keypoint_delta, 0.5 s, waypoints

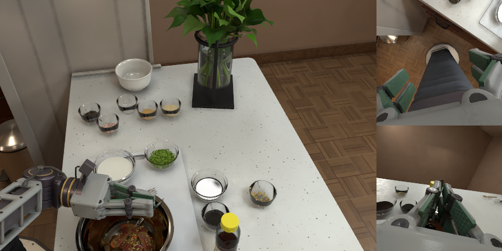R -86 649 443, 99 5 -14, -15 1 -99, 6. L -557 504 826, 0 100 0, 83 0 -56, 112. Camera 851, 0 69 72, 100 0 0

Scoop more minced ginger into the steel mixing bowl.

R582436549490551488490552500 L500500500500500500500500500
